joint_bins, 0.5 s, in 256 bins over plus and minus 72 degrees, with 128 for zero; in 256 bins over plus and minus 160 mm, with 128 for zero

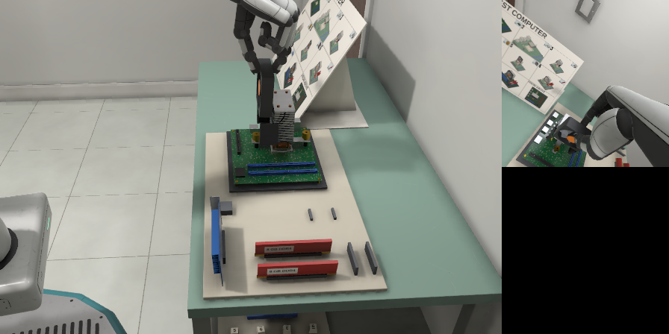R joints -10 7 84 -32 65 7, 680 87 226, -1 0 -100, 98 -17 -1, 8, tips 23 46 176, 23 86 178, 9 64 89, -14 61 79, -31 59 72. Torso joints 298. Base. Camera 427 -814 644, 19 79 -58, 97 -24 0

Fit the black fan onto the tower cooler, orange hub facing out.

128 129 128 128 128 128 0 128 128 128 128 128 128 128 128 128 128 128 128 128 128 128 128 128 128 128
